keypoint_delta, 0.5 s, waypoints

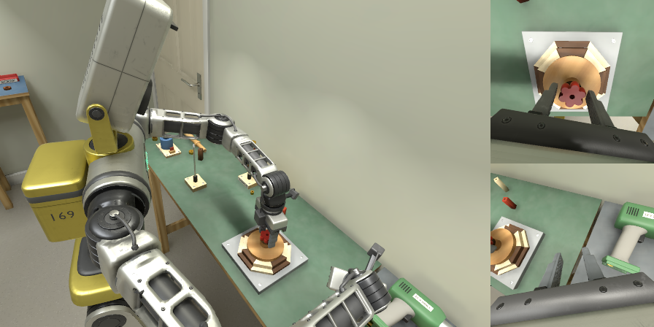R 300 645 405, 21 78 58, 94 0 -34, 36. L 112 691 576, 0 100 0, 39 0 -92, 52. Base. Camera 780, 4 59 81, 100 -7 0

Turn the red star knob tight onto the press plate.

R500500500 L500500500542500552458500447 B500500500
